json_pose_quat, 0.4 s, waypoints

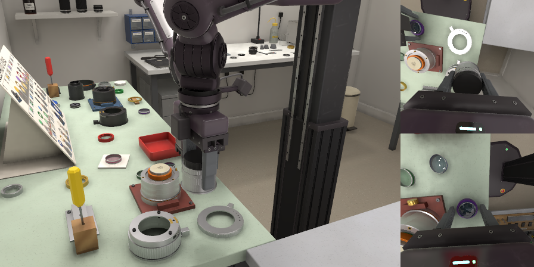R 295 73 17, 0 0 -100, -100 0 0, 60. L 389 277 157, 0 0 -100, -6 100 0, 58. Base. Camera 611 774 471, -38 -84 -40, -91 41 1
{"right": {"position": [0.295, 0.073, 0.017], "rotation": [0.001, 0.707, -0.707, 0.001], "gripper": 0.060}, "left": {"position": [0.389, 0.277, 0.157], "rotation": [0.001, -0.030, 1.000, 0.000], "gripper": 0.058}, "base": [0.000, 0.000, 0.000]}

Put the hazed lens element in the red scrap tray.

{"right": {"position": [0.300, 0.075, 0.113], "rotation": [0.000, 0.707, -0.707, 0.002]}, "left": {"gripper": 0.040}}
